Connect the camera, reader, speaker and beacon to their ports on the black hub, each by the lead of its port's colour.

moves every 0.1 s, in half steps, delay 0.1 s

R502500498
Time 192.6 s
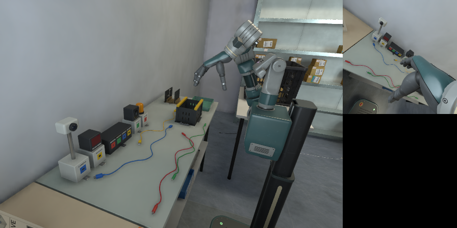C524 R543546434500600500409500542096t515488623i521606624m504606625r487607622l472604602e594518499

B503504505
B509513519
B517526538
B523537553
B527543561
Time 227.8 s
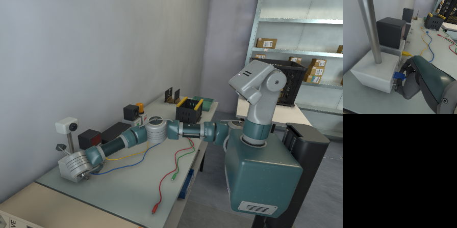C524 R414649418458587524540495591006t516532606i518561609m506545563r490543556l478541551e492595427

R494500501t504516492i504483490
R491498502t501506498i501494497
Rt500499500i500501500
R493500503500500502500t501498500
Rt501497501i500502500
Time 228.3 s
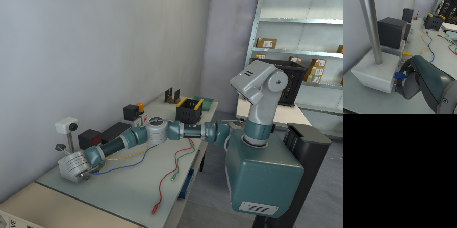C524 R413649418458588524541495591006t515532606i518561609m506545563r490543556l478541551e492596425

Rt501497501i500502500
Rt500496500i500504500
Rt500498500
Ri499503500m500499503r500499502l500499501
Rt501500499i500501499m500500506r500497504l500499503
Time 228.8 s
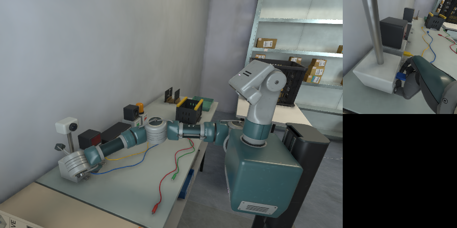C524 R412649418458587523541495591013t516527607i518566609m506545563r490543556l478541551e492596426

Rt501500499i500500499m500500507r500498506l501497504
R505498497m500500506r500499504l501499505
R507496495m500499506r500500502
R511490496r500500502l500501503
R515482495t500497501i500503500r500500502l500500502
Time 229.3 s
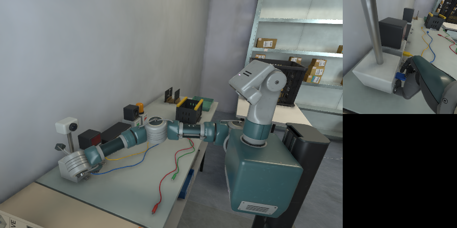C524 R413649418458587523541495591013t517527606i518566608m506544572r490541562l478539556e492596426

R524468490t500496501i499504500r500500502e501490518
R535456486t500497500r500500502l501500501
R542452484r500500502l501500501e507462526
R546454482r500500502e506450520
R544466482e506452511
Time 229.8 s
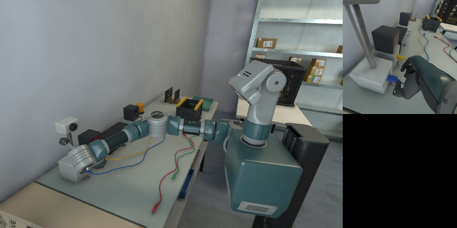C524 R421639415457587523540496591018t517524606i517570608m506543574r490540565l479539559e493587433

R536476484e505462505
R525486488e504474501
R516492493e502482498
R509496496
hold
